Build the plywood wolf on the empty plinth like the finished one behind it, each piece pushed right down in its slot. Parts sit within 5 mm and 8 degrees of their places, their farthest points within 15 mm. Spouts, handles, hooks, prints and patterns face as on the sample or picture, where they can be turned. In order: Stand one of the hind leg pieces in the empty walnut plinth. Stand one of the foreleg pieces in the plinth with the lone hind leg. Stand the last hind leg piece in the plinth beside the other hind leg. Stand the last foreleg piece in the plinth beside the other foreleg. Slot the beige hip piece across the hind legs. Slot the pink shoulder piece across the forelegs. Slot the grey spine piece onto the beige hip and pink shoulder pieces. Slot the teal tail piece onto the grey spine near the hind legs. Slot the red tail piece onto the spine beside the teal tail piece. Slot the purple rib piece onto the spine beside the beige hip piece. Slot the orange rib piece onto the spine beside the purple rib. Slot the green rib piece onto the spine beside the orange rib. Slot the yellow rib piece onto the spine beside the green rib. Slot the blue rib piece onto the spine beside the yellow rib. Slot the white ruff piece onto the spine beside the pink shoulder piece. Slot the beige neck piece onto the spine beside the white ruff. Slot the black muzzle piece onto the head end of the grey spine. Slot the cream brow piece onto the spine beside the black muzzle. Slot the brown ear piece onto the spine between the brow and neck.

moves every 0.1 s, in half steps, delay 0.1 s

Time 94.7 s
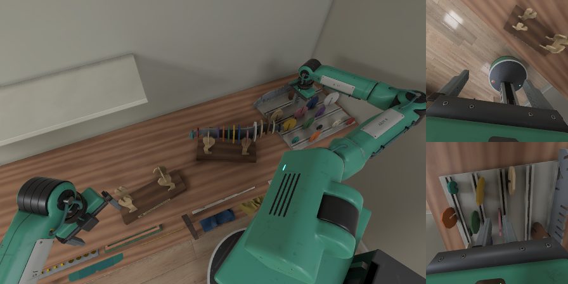C556 R601713448501600500451500587022e660644377 L418656286500600500561500579110e407622196

R551528523501512502500
R526526511502506499500
R508522502
R502512499
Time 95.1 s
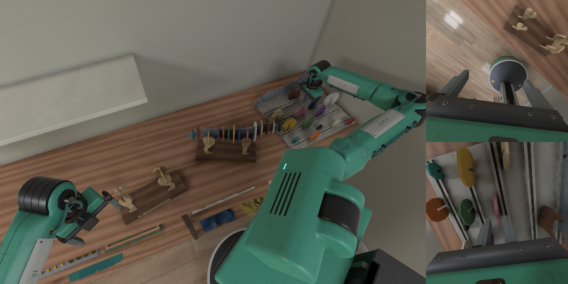C556 R612719454499600500460500592022e660644376 L418656286500600500561500579110e407621196

R501502497
hold
hold
hold
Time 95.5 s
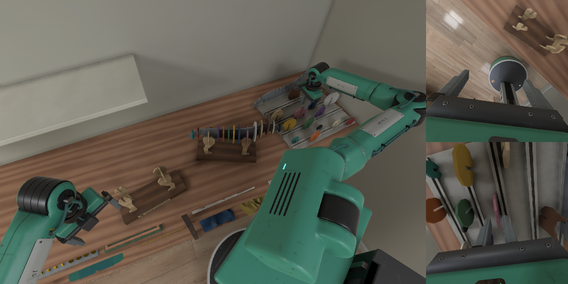C556 R612721454500600500460500591022e660644377 L418656286500600500561500579110e407621196

hold
R498496496
R495496496
hold
hold
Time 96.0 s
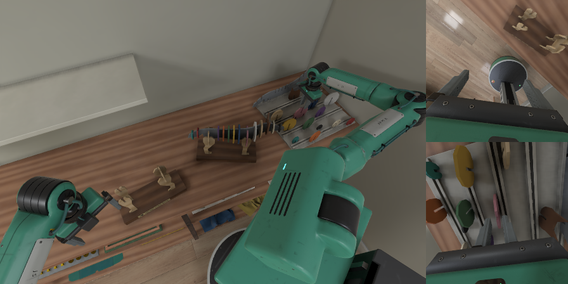C556 R611721454500600500459500591022e660644377 L418656286500600500561500579110e407621196

hold
R504512498
R506526499501502502500
R504538500
R504546498
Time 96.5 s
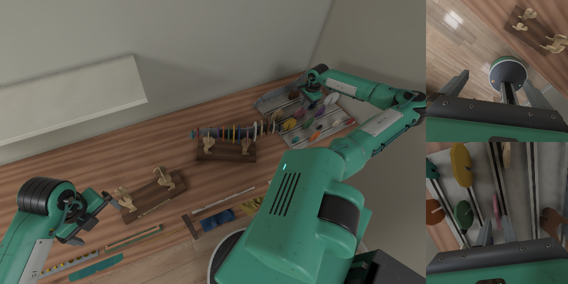C556 R612725454499600500460499592022e659644378 L418656286500600500561500579110e407621196

R501542497
R499530498500500500500e494510510
R501514497
hold
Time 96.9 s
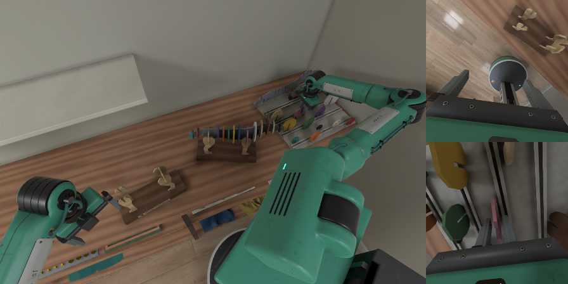C556 R612733454499600500460499592022e658645379 L418656286500600500561500579110e407621196

hold
R499496498500500500478
R499498498
hold
